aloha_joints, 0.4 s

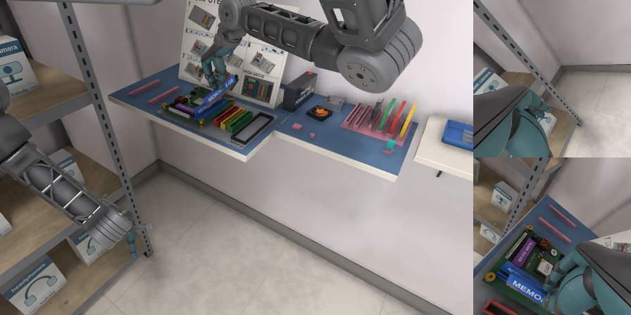R joints 15 37 -48 114 36 -66 -10, 400 -98 983, -1 -18 -98, 49 85 -16, 0, tips 16 41 123, 24 56 126, 6 55 125, -10 43 56. L joints -9 7 -83 44 -48 -63 145, 75 112 632, -1 0 -100, -88 -48 1, 96, tips 15 12 123, 21 -106 124, 4 -106 125, -13 -107 122. Torso joints 577. Camera -371 -267 1364, 76 11 -64, 15 -99 0
[-0.152, 0.125, -1.441, 0.768, -0.831, -1.097, 2.531, 1.00, 0.015, 0.012, 0.123, 0.021, -0.106, 0.124, 0.004, -0.106, 0.125, -0.013, -0.107, 0.122, 0.261, 0.645, -0.834, 1.982, 0.625, -1.153, -0.178, 0.00, 0.016, 0.041, 0.123, 0.024, 0.056, 0.126, 0.006, 0.055, 0.125, -0.010, 0.043, 0.056, 0.577]

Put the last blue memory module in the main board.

[-0.152, 0.125, -1.441, 0.768, -0.831, -1.097, 2.531, 1.00, 0.015, 0.012, 0.123, 0.021, -0.106, 0.124, 0.004, -0.106, 0.125, -0.013, -0.107, 0.122, 0.242, 0.600, -0.867, 1.898, 0.578, -1.080, -0.193, 0.00, 0.019, 0.086, 0.091, 0.017, 0.027, 0.110, 0.004, 0.031, 0.109, -0.010, 0.043, 0.056, 0.577]
